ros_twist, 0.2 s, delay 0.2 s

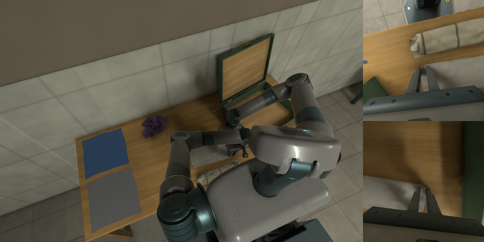R 458 -210 14, -4 7 -100, -9 -99 -6, 19. L 354 -199 15, 6 7 -100, 9 99 7, 18. Base. Camera 5 231 1168, 51 -17 -84, -37 -93 -4

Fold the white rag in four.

right_twist: {linear: {x: 0.002, y: 0.009, z: 0.000}, angular: {x: -0.01, y: 0.00, z: 0.00}}
right_gripper: {position: 0.011}
left_twist: {linear: {x: 0.001, y: 0.014, z: -0.004}, angular: {x: 0.01, y: 0.01, z: 0.00}}
left_gripper: {position: 0.011}
cmd_vel: {linear: {x: 0.000, y: 0.000}, angular: {z: 0.00}}
